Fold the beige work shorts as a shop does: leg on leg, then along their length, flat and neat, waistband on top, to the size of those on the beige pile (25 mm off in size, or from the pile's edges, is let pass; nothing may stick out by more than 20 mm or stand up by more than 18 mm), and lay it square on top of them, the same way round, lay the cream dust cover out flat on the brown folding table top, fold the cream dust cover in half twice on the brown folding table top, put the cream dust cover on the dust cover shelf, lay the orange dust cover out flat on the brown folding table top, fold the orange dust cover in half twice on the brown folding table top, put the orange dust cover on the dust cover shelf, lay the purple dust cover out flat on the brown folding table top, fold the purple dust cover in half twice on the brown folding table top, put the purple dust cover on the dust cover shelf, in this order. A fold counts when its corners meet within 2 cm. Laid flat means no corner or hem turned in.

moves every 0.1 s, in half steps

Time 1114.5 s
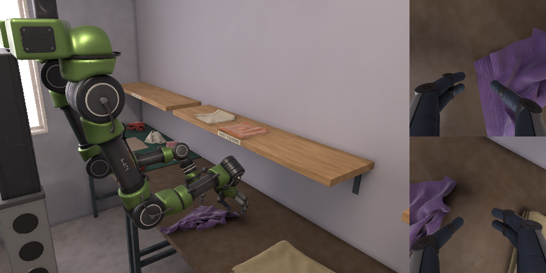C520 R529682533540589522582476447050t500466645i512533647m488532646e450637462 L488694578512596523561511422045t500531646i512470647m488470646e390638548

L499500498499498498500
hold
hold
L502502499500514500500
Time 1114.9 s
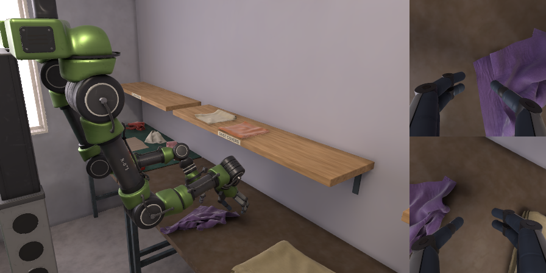C520 R529682533541589522581476447050t500466645i512533647m488532646e450637462 L488694577513597523562510422045t500531646i512470647m488470646e390638548

L502508499498526501500
L503510498498538504500
L502512496496542505500
L503510498496546505500
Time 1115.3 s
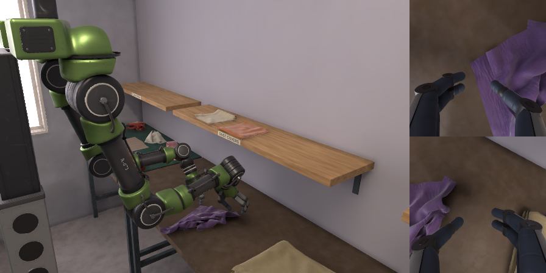C520 R530682533541589522581476447050t500466645i512533647m488532646e450637462 L489696577515597520548511413045t500531646i512470647m488470646e392637549

L502512496495546504500
L503510498497546502500
L502512496495544504500
L503512498498544504500
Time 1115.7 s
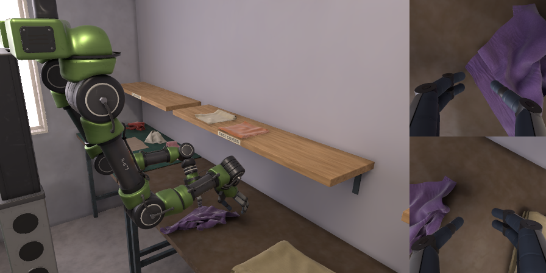C520 R530682533541589522581476447050t500466645i512533647m488532646e450637462 L490698577517598514525509404045t500531646i512470647m488470646e396636552

L503512498496544505500
L503510498496546505500
L503510498496546505500
L503510498498546504500
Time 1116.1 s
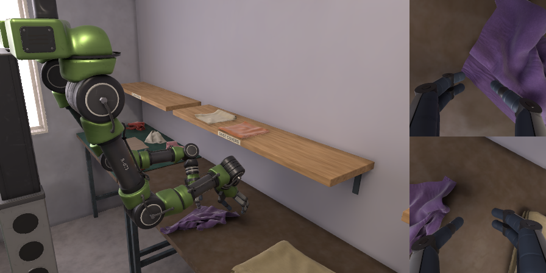C520 R530682533541589522581476447050t500466645i512533647m488532646e450637462 L491700576517598508501508400045t500531646i512470647m488470646e402633555

L503512498498544504500
L503512498498544504500
L503512498496544505500
L502510496496546505500
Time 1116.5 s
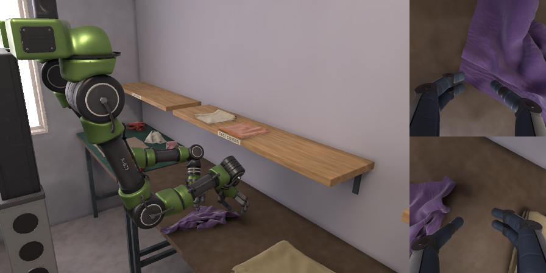C520 R530682533541589522581476447050t500466645i512533647m488532646e450637462 L492702576516599503476507403045t500531646i512470647m488470646e408630557

L503510498496544505500
L502514496497532502500
L500516497
L499518498
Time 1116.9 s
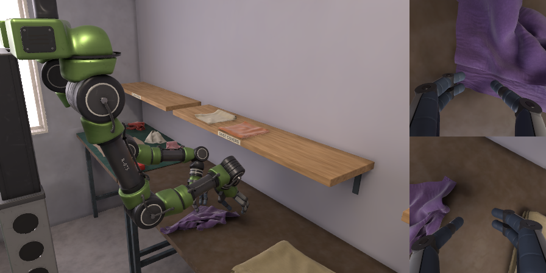C520 R530682533541589522581476447050t500466645i512533647m488532646e450637462 L492705575515599498458504409045t500531646i512470647m488470646e414626559

L497518500
L497518500
L497516500
L499512498
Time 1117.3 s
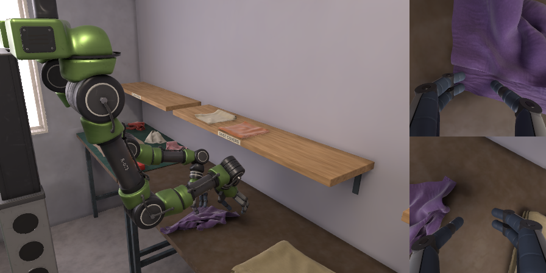C520 R530682533541589522581476447050t500466645i512533647m488532646e450637462 L492708575515599498457504410045t500531646i512470647m488470646e415625560

hold
hold
hold
hold
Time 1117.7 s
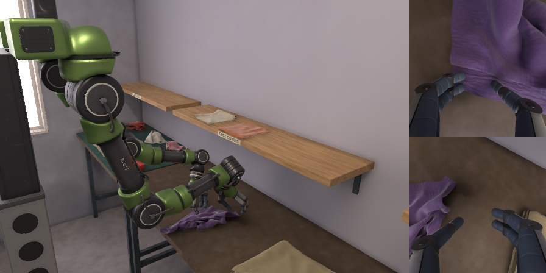C520 R529682533541589522581476447050t500466645i512533647m488532646e450637462 L492708575514599497457504410044t500531645i512470647m488470646e416624560

Lt500492500i500508500m500508500
Lt500489500i500512500m500512500
Lt500488500i500512500m500512500
Lt500488500i500512500m500512500
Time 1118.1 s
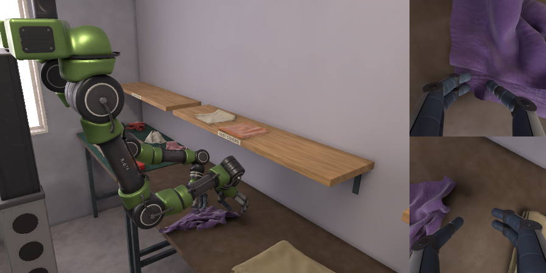C520 R530682533541589522581476447050t500466645i512533647m488532646e450637462 L492708575514599497457504410025t500522645i512481647m488479647e416624560

Lt500490500i500505500m500505500
Lt500495500i500505500m500505500
Lt500495500i500504500m500506500
Li500503500
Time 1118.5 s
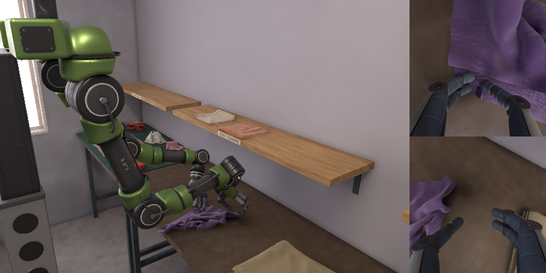C520 R530682533541589522581476447050t500466645i512533647m488532646e450637462 L493708576515599498457505410013t500515646i512487647m488483647e416625560

Lt500498499i500502499m500503499
Lt500494498i500505498m500506498
Lt500492497i500507498m500508497
hold
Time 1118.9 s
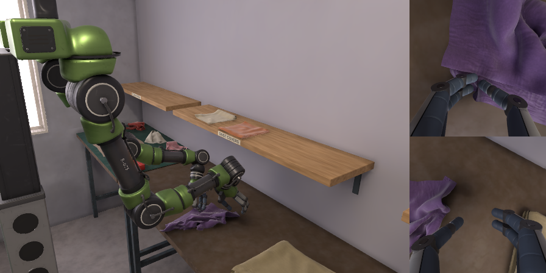C520 R530682533541589522581476447050t500466645i512533647m488532646e450637462 L493708576515599498457505410002t500509644i512492645m488487645e416625560

L495502496
L495500496
L495498496t500499500i500501500m500503500
L496498498t500500501i500499500m500501500
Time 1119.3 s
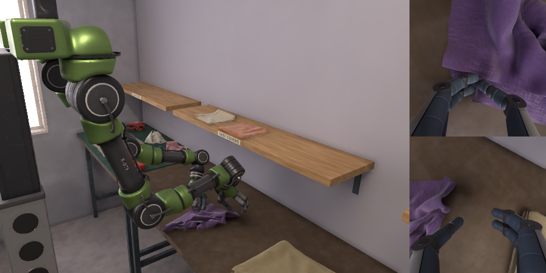C520 R530682533541589522581476447050t500466645i512533647m488532646e450637462 L492708575515599498457504410000t500508643i512493645m488489645e416625560

Lt500501501m500501501
Lt500502501i500499501
Li500499501m500500501
Li500499501
hold
Lt500499500i500501500m500502500
Lt500494497i500505498m500505498
Lt500489495i500509496m500509496
Lt500488494i500510496m500510496
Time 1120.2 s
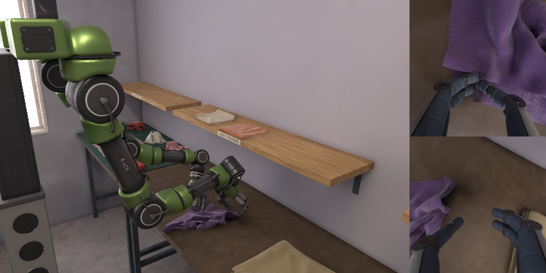C520 R530682533541589522581476447050t500466645i512533647m488532646e450637462 L492708575515599498457504410000t500507643i512494645m488491645e416625560

Lt500493497i500506498m500506498
Lt500496499i500503499m500504499
L496496501502500499500t500495498i500504498m500505498
L491484501506496498500t500493497i500506498m500506498
